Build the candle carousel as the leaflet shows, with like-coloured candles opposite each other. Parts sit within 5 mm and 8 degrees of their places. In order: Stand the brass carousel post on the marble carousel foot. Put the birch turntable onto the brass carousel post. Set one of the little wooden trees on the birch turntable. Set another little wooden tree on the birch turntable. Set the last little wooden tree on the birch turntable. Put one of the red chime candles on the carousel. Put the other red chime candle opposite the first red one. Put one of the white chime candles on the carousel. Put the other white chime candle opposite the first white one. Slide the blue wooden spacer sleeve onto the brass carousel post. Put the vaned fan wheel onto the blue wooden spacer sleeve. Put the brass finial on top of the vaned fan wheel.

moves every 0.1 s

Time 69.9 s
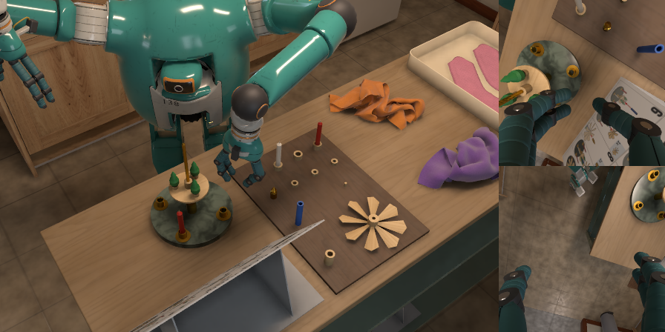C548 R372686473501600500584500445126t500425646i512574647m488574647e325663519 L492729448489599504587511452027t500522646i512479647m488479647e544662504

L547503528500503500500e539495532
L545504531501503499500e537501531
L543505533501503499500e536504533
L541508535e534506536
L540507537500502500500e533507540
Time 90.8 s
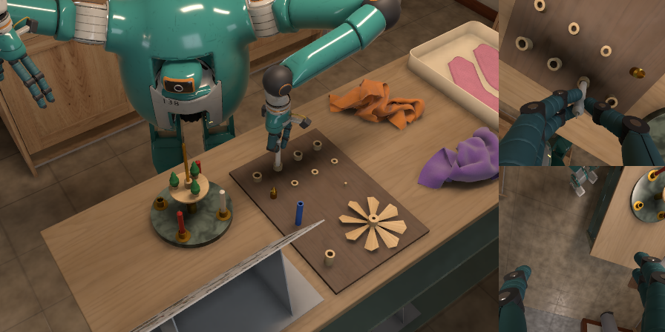C548 R372685473500600500584500445126t500425646i512574647m488574647e325663520 L514750494504599510457511410002t500510645i512493647m488490646e572672527

L490477501
L478474501
L466473500t500493497e479483481
L458473498e471481475
L456474496m500506498e467481474
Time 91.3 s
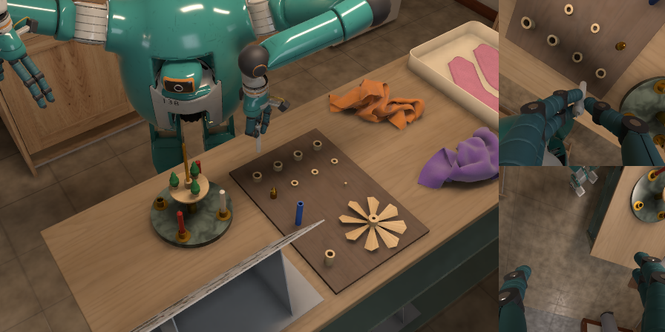C548 R372685473500600500584500445126t500425646i512574647m488574647e325663520 L498736493504599510457511410001t500510645i512493646m488490647e564664520

L454476493e463484473
L453479490501500500500e461486473
L453480487t500493497m500507497
L453484485i500505498
L454487481500500500500
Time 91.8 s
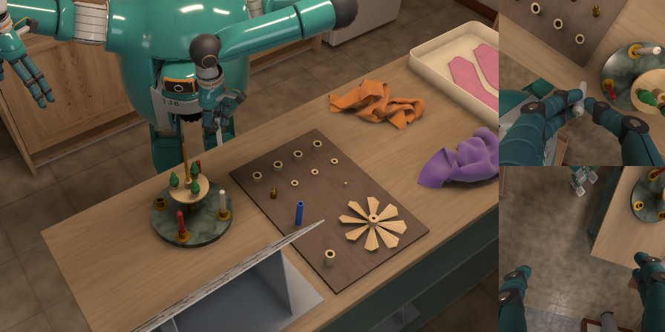C548 R372686473500600500584500445126t500425646i512574647m488574647e325663519 L473725487505599511457512411001t500510645i512493646m488491646e542657506

L454490478t500492497
L454494476
L456499473e453503484
L458506470
L462512469
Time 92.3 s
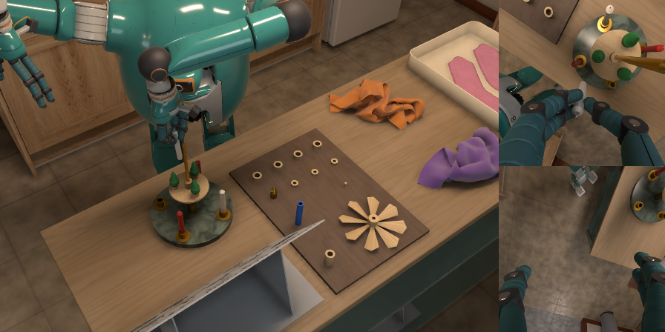C548 R372685473500600500584500445126t500425646i512574647m488574647e325663520 L449725472505599511457512411001t500510645i512493646m488490646e516658496

L467522470
L472529471
L482535477
L490535485
L496529492
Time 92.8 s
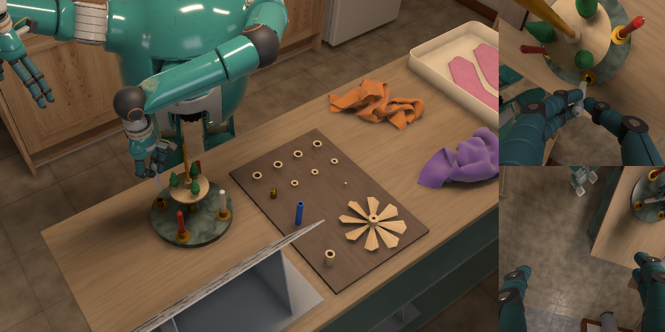C548 R372686473500600500584500445126t500425646i512574647m488574647e325663519 L438741461505599511457512411001t500510645i512493646m488490646e500671490

L498520496500500500500
L500509499
L500503500
hold
hold
L501502499498500502500
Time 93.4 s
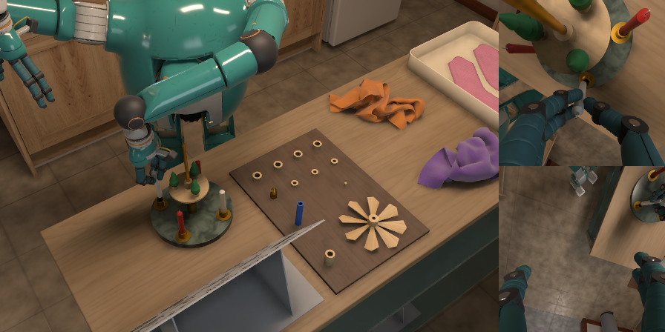C548 R372685473500600500584500445126t500425646i512574647m488574647e325663520 L438745460505599511457513411001t500510645i512493646m488490646e499674489

L502505498496500504500
L502506499
L501505500
L500505500
L500506500
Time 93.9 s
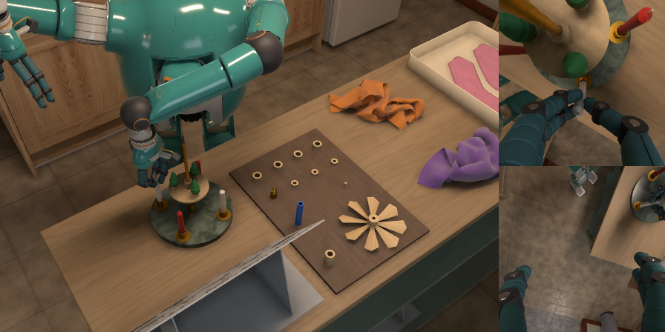C548 R372686473500600500584500445126t500425646i512574647m488574647e325663520 L439747459502600508457508410001t500510645i512493646m488490646e502674489

L500510500
L500513500
L500511500
L500507500
L500504500
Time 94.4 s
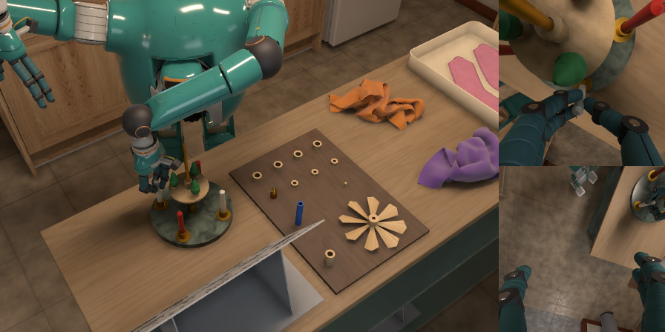C548 R372686473500600500584500445126t500425646i512574647m488574647e325663520 L439752459502600508456508410001t500510645i512493646m488490646e502677488

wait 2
Lt500496498i500502499m500504498
Lt500501500i500500501m500501500
L500501500t500502500i500498500m500499500
Lt500503500i500497500m500497500
Lt500503500i500496500m500496500
Lt500507500i500489500m500491500
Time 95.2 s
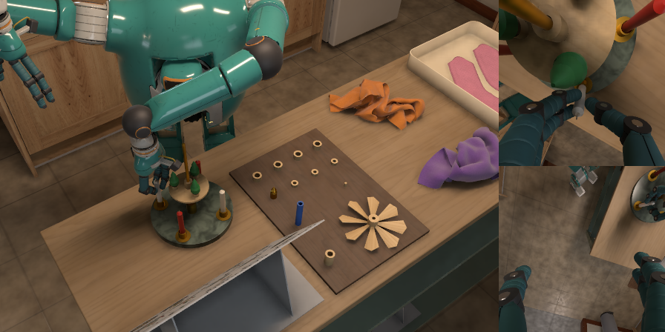C548 R372686473500600500584500445126t500425646i512574647m488574647e325663520 L439753460502600508456508410007t500513645i512491646m488488646e502677488

Lt500510500i500486500m500488500
Li500489500m500492500
Li500494500m500496500
hold
L500496500
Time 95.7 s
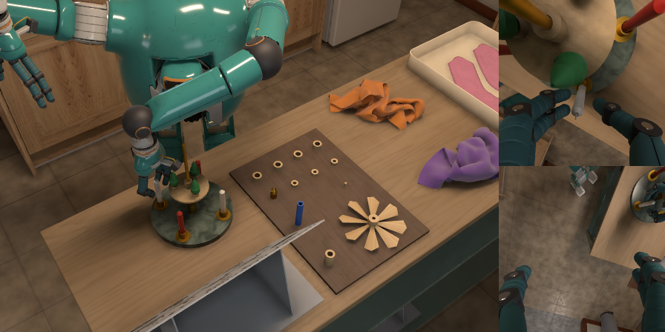C548 R372685473500600500584500445126t500425646i512574647m488574647e325663520 L439753460502600508456508410027t500523645i512478646m488478647e502677488

L500488500
L500477500
L501468501
L505460504500499500500
L510452507500498500500e511470511
